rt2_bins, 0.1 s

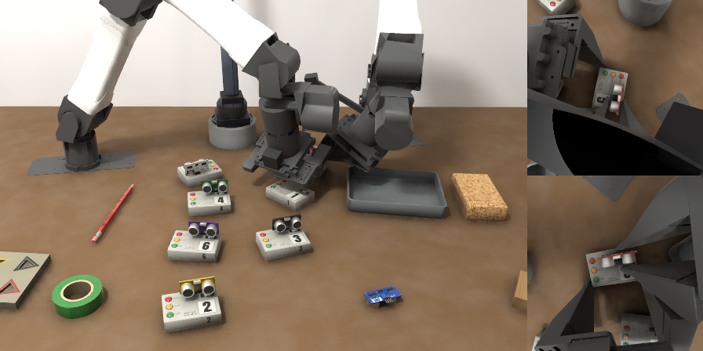R 167 110 17, -28 20 -94, 65 76 -3, 75. L 158 147 37, -33 -38 -86, -76 65 0, 23. Camera 1000 -105 480, -86 15 -49, 17 99 0

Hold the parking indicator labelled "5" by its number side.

0 128 128 128 128 128 128 0 128 128 128 128 128 128 160
